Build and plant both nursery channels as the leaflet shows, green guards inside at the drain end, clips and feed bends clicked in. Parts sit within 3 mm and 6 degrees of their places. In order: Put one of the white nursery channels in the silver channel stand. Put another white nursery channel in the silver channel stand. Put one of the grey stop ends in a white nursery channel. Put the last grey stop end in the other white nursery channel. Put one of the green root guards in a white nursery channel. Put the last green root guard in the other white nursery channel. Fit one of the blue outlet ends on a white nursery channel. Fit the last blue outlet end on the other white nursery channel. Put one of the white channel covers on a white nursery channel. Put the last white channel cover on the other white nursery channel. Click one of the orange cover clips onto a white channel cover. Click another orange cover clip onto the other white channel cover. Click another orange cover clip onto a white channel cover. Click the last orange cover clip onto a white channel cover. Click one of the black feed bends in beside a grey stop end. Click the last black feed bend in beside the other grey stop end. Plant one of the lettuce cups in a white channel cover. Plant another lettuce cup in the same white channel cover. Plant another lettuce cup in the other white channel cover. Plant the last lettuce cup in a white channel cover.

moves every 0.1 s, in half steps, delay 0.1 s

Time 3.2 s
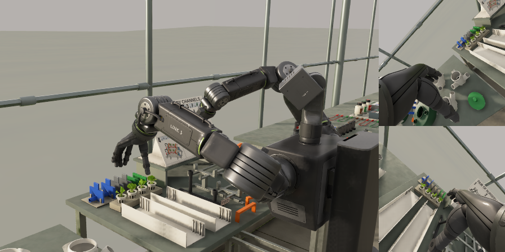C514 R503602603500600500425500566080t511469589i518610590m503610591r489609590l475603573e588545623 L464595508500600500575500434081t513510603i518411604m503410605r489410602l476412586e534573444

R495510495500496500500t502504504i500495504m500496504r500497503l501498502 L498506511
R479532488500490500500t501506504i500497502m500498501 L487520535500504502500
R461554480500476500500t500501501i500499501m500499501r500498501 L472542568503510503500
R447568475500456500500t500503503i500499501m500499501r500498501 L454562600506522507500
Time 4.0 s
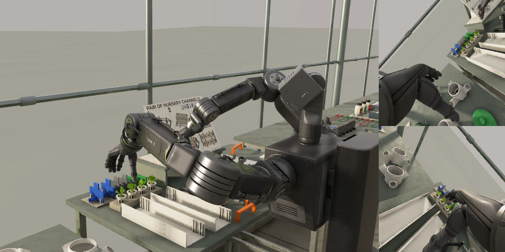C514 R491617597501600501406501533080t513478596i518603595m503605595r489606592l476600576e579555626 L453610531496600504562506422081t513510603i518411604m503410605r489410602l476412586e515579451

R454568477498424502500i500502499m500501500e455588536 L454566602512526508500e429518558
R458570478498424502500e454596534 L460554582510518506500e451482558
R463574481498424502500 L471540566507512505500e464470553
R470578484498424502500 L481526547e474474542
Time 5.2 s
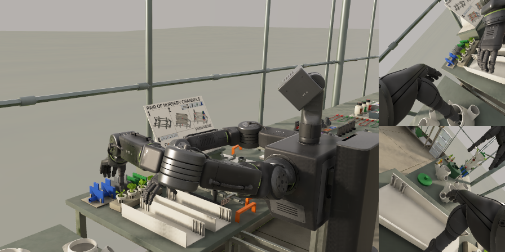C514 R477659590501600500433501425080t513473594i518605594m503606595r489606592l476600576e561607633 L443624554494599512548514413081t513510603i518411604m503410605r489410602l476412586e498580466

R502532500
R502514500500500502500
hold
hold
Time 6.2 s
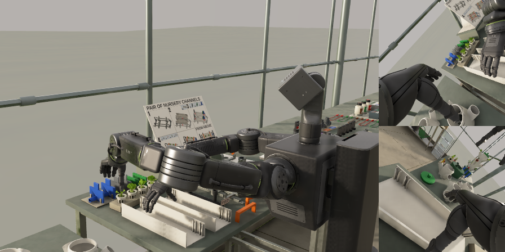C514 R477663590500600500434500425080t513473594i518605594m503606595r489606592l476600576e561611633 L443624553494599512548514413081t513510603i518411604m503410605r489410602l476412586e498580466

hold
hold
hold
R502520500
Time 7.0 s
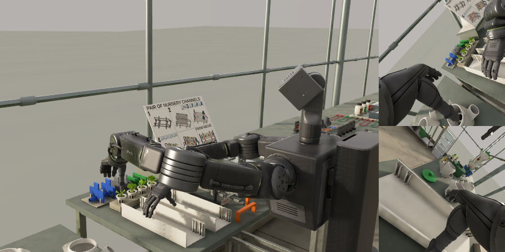C514 R477669590500600500434500425080t513473594i518605594m503606595r489606592l476600576e561615632 L443624553494599512548514413081t513510603i518411604m503410605r489410602l476412586e498580466

R504508499
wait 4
R504498499
R506496499
hold
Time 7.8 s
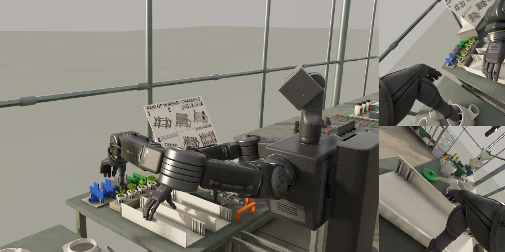C514 R477671590500600500434500425080t513473594i518605594m503606595r489606592l476600576e561617632 L443624553494599512548514413081t513510603i518411604m503410605r489410602l476412586e498580466

hold
hold
Rt500503502i500497502m500497502r500497502l500497503
Rt500505503i500495504m500495504r500495504l501495505
Rm500495504l500495504
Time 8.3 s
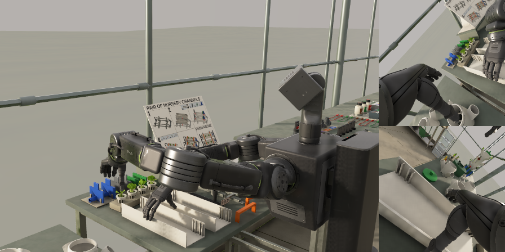C514 R477671590500600500434500425080t513475595i518603595m503604596r489604593l476598578e561617632 L443624553494599512548514413081t513510603i518411604m503410605r489410602l476412586e498580466

Rt500503502i500495503m500495503r500495503l500495504
Ri500494504m500494504r500495503l500496503
Rt500502501i500494503m500494503r500495503l500495504
Rt500503502i501500500m500495503r500496503l500495503
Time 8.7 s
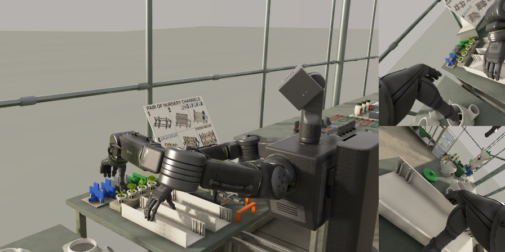C514 R477671590500600500434500425080t513479597i518598599m503599600r489599597l476593582e561617632 L443624553494599512548514413081t513510603i518411604m503410605r489410602l476412586e498580466

Rt500504502i500501499m500495503r500496503l500495503
Rt500504502m500495503r500495503
Rt500504502m500500499r500494502l500499501
Rt500503501i500497501m500498500r500498501l500501500
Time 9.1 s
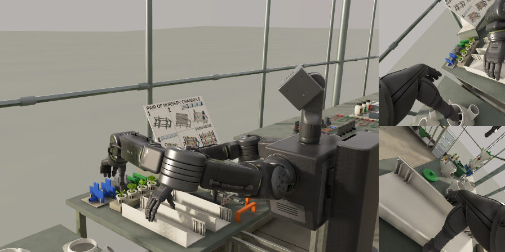C514 R477671590500600500434500425080t513482599i518598599m503594604r490594600l476587586e561617632 L443624553494599512548514413081t513510603i518411604m503410605r489410602l476412586e498580466

Rt500511504i500493503m500495501r500498501
Rt500519505i500490504m500492502r500497501
Rt500520505i500491504m500491502r500495502
R502500500t500521504i500490503m500490502r500494502l500499500
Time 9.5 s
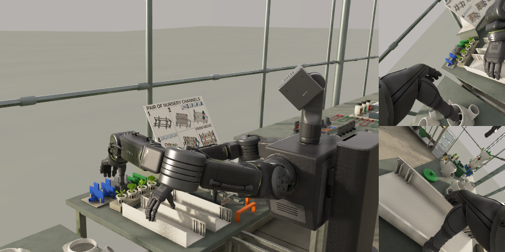C514 R478671590500600500434500425080t513485601i518594601m503594604r489594601l476588586e561617632 L443624553494599512548514413081t513510603i518411604m503410605r489410602l476412586e498580466

Rt499520504m500489502
Ri500489504
Rr501493502
hold
hold
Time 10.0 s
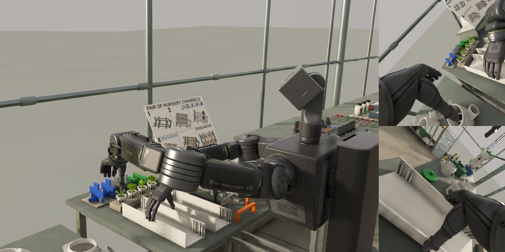C514 R477671590500600500434500425080t514486601i518595601m503594604r489594601l476587586e561617632 L443624553494599512548514413081t513510603i518411604m503410605r489410602l476412586e498580466

R505472503t497519503m501488502
R507438505498502500500
R515396513498508500500
R528368525500516500500t495517503e524420544
R546362543500528500500e542410561
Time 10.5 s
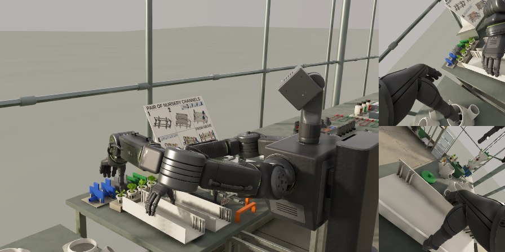C514 R478663591500600500433500426080t514487602i518596601m503594604r489594601l476587586e562613634 L443624553494599512548513413081t513510603i518411604m503410605r489410602l476412586e498580466

R562370560500538500500e567406574
R578390579500546500500e585418580
R589410591500552500500e603424580 L504498501
R600430601500554500500e615436576
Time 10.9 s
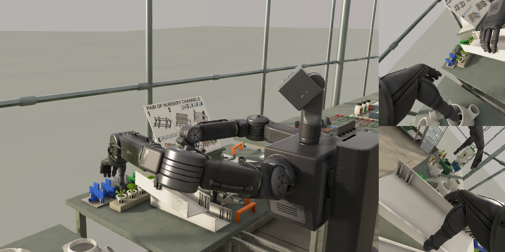C514 R487642600500600500420500440080t513486602i518595601m503594604r490594601l476587586e572598646 L443624553494599512548514413081t513510603i518411604m503410605r489410602l476412586e498580466

R604448604498556500500e621450568
R609460607498556498500e628462560
R610470609500556498500e629472550
R610474611500556498500e629480540
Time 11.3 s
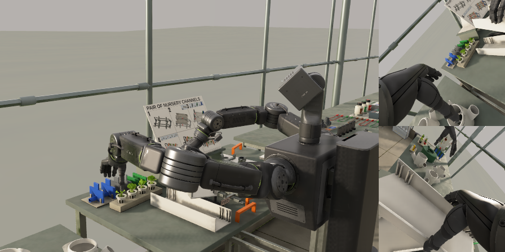C514 R503632617499600500405499468080t513486601i518595601m503594604r490594601l476587586e593588658 L443624553494599512548514413081t513510603i518411604m503410605r489410602l476412586e498580466

R610478613500556498500e630490531
R610478613500556498500e628498524
R612478613500556498500e626502514
R612480613502556498500e622506506
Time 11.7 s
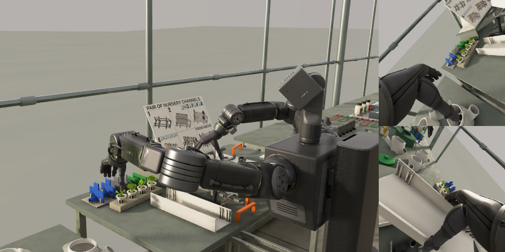C514 R521629635500600499400500500080t513486601i518595601m503594604r490594601l476587586e615586664 L443624553494599512548514413081t513510603i518411604m503410605r489410602l476412586e498580466

R612482611502556498500e618512499
R610492611500556498500e613520494
R610504611500556500500t497516503m501487502e608532489
R605528608500554500500e597538485
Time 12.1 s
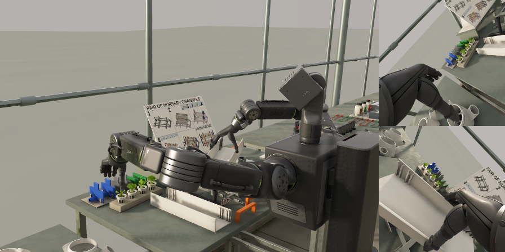C514 R540626654500600499405500532080t513486601i518595601m503594604r490594601l476587586e636588665 L443624553494599512548514413081t513510603i518411604m503410605r489410602l476412586e498580466

R599554599502548498500e586544483
R581582581502538498500e568546485
R562600560502528498500e548542488
R539600537502518498500e529532494
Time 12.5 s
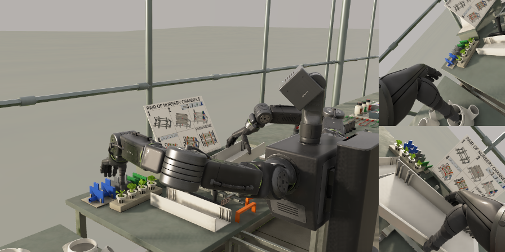C514 R556634671499600499418500557080t513485601i518595601m504594604r490594601l476587586e651595662 L443624553494599512548514413081t513510603i518411604m503410605r489410602l476412586e498580466

R523590520
R510566506500506500500
R506544501
R503520497
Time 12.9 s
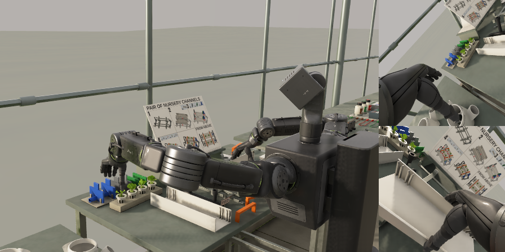C514 R561650676500600499423501564080t513485601i518595601m504594604r490594601l476587586e655600661 L443624553494599512548513413081t513510603i518411604m503410605r489410602l476412586e498580466

hold
hold
hold
hold
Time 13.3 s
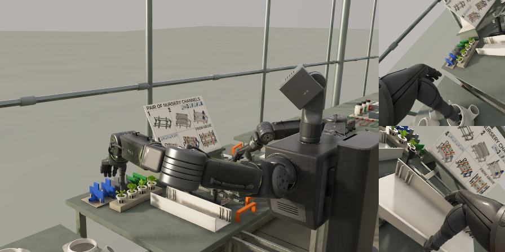C514 R561653676500600499423500564080t513485601i518595601m504594604r490594601l476587586e655601661 L443624553494599512548513413081t513510603i518411604m503410605r489410602l476412586e498580466

hold
R500496500
hold
hold
R500498498t498515503i499489503m500487502r501492502
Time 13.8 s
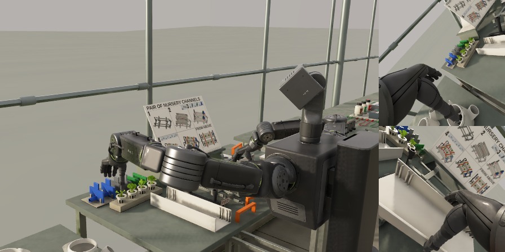C514 R561653676500600499423500564080t513485601i518595601m504594604r490594601l476587586e655601661 L443624553494599512548513413081t513510603i518411604m503410605r489410602l476412586e498580466

hold
hold
hold
R503494497
R503494495497502503500
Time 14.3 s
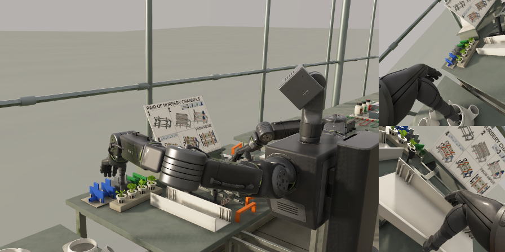C514 R561653676500600499423500564080t514485601i517594601m503593604r490593601l476587586e654601661 L443624553494599512548513413081t513510603i518411604m503410605r489410602l476412586e498580466

R501498496
R501504496t496515503r501494502
R502516498
R502524498
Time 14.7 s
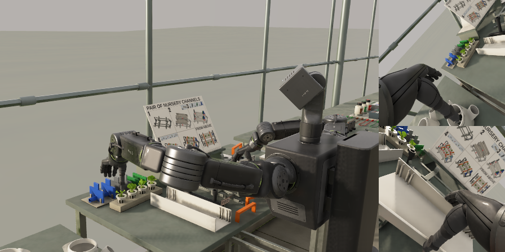C514 R561653675499600498424500565080t514485601i517594601m503593604r490593601l476587586e655601661 L443624553494599512548513413081t513510603i518411604m503410605r489410602l476412586e498580466

R502530500
R502530500
R504526499
R502522498t496515503i500491503m501488502r501493502
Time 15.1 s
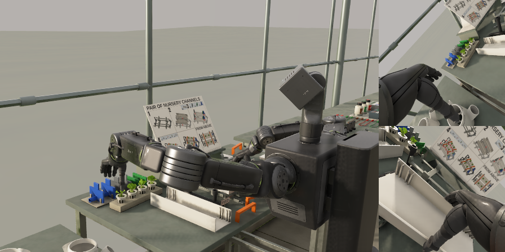C514 R561658675499600497424501565080t513485601i517594601m503593604r490593601l476587586e654602661 L443624553494599512548513413081t513510603i518411604m503410605r489410602l476412586e498580466

R502514498
R502510498
hold
hold
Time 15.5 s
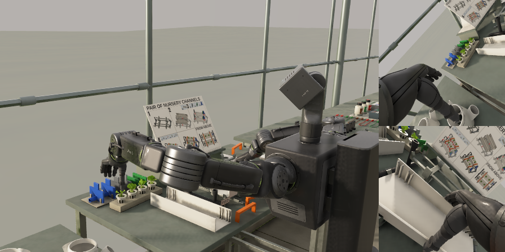C514 R561662675499600497424501565080t513485601i518594601m503593604r490593601l476587586e654603662 L443624553494599512548513413081t513510603i518411604m503410605r489410602l476412586e498580466

hold
Rt498508502i500495502m500494501r500496501
Rt499500500i500500501m500500501r500500501
Rt500499499i500501499m500501499r500501499l500501499
R502496500t500498499i500501499m500501499r500501499l500502499
Ri500501498m500502498r500502498l500503498
R502496500502500500500t500498498i500503498m500503498r500503498l500503498
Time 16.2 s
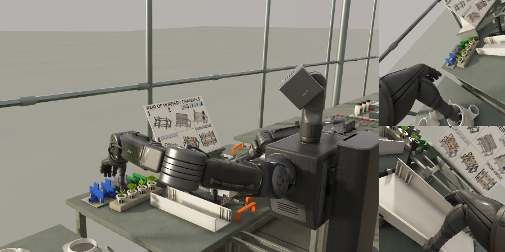C514 R561662675499600498424501565080t513482600i518596600m503595603r490595600l476588585e654603662 L443624553494599512548513413081t513510603i518411604m503410605r489410602l476412586e498580466

Rt503492494i500509494m500509493r500508494l500509493
Rt499493495i500507495r500508494l500509493
Rt498496497i500503498m500505496
Rt498500500l500503497
